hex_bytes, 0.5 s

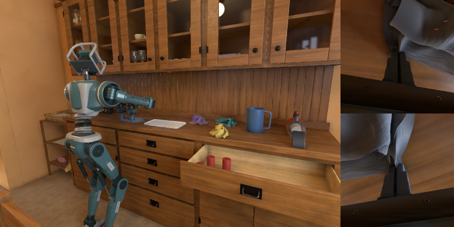R -366 401 1675, 1 100 1, 76 0 -65, 2. L -492 401 1783, 0 100 0, 85 0 -53, 2. Base. Camera 599, -1 20 98, 100 3 0

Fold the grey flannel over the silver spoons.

7B781D7C08217EF710F8F7A97EF7CC7F781083FF92800800800
